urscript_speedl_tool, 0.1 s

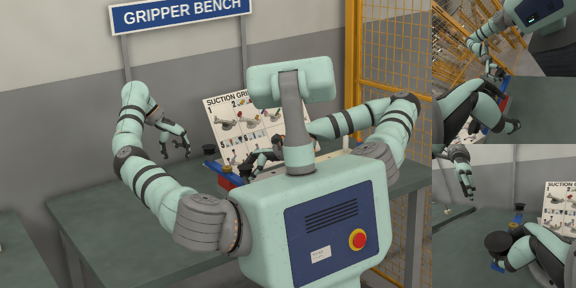R 39 686 1527, -61 71 -35, -49 1 87, 13, tips 12 25 104, 18 51 104, 3 49 105. L -157 611 1542, 0 100 0, -100 0 2, 31, tips 13 -9 104, 13 -70 105, 6 -37 62. Base. Camera 845, -3 36 93, 100 7 0

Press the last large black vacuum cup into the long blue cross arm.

speedl(in_tool([0.000, 0.000, 0.000, 0.00, 0.00, 0.00]), a=5) # right
rq_move(255) # right
set_thumb([0.000, 0.000, 0.000]) # right
set_index([0.000, 0.000, 0.000]) # right
set_middle([0.000, 0.000, 0.000]) # right
speedl(in_tool([0.000, 0.000, 0.000, 0.00, 0.00, 0.00]), a=5) # left
rq_move(156) # left
set_thumb([0.000, 0.000, 0.000]) # left
set_index([0.000, 0.000, 0.000]) # left
set_middle([0.000, 0.000, 0.000]) # left
set_base([0.000, 0.000, 0.00])
